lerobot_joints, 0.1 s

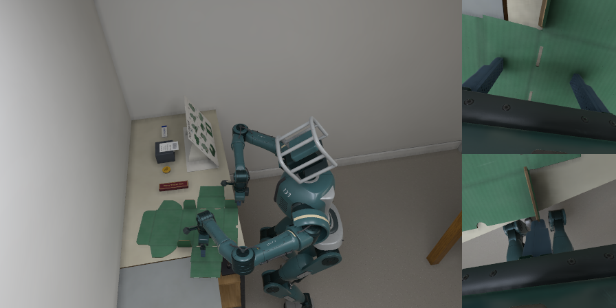R joints 93 33 -93 126 -92 87 94, 334 -79 49, 7 0 -100, -1 -100 0, 0. L joints 100 32 -109 93 -88 74 60, 506 140 17, 11 2 -99, -2 -100 -3, 108. Torso joints 299. Base. Camera 315 993 1464, 3 -71 -70, -100 -1 -4
{"right_j1.pos": 93.5, "right_j2.pos": 32.8, "right_j3.pos": -93.3, "right_j4.pos": 126.3, "right_j5.pos": -92.1, "right_j6.pos": 87.3, "right_j7.pos": 94.2, "right_grip.pos": 0, "left_j1.pos": 99.5, "left_j2.pos": 31.6, "left_j3.pos": -109.0, "left_j4.pos": 93.2, "left_j5.pos": -88.4, "left_j6.pos": 74.0, "left_j7.pos": 59.6, "left_grip.pos": 98, "t1.pos": 299.3, "forward.pos": 0.0, "left.pos": 0.0, "turn_left.pos": 0.0}

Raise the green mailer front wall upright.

{"right_j1.pos": 95.0, "right_j2.pos": 32.9, "right_j3.pos": -91.3, "right_j4.pos": 122.9, "right_j5.pos": -88.3, "right_j6.pos": 88.8, "right_j7.pos": 90.6, "right_grip.pos": 0, "left_j1.pos": 98.1, "left_j2.pos": 28.8, "left_j3.pos": -111.1, "left_j4.pos": 91.6, "left_j5.pos": -90.3, "left_j6.pos": 74.5, "left_j7.pos": 61.3, "left_grip.pos": 100, "t1.pos": 297.5, "forward.pos": 0.0, "left.pos": -0.1, "turn_left.pos": 0.0}
